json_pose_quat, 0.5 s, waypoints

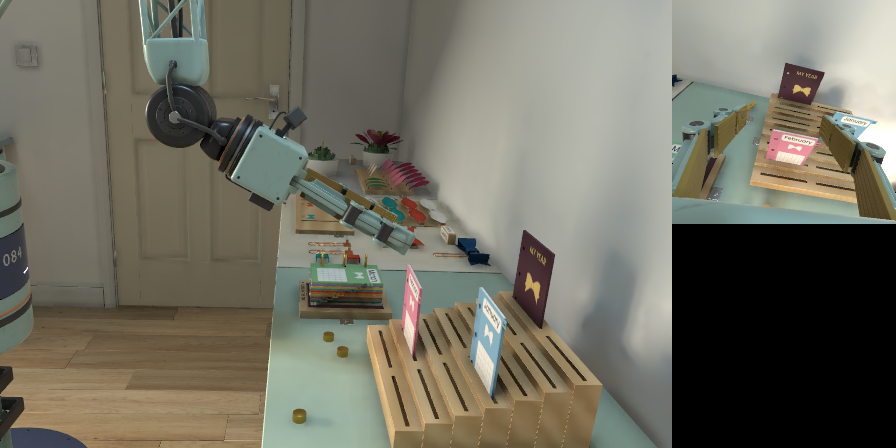R 825 -255 207, 89 1 -45, 5 -99 9, 116. Base. Camera 701 -1068 466, 5 95 -30, 100 -3 6
{"arm": {"position": [0.825, -0.255, 0.207], "rotation": [0.023, 0.851, 0.045, 0.523], "gripper": 0.116}, "base": [0.000, 0.000, 0.000]}

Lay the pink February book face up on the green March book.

{"arm": {"position": [0.839, -0.292, 0.161], "rotation": [-0.010, 0.779, 0.013, 0.626]}}
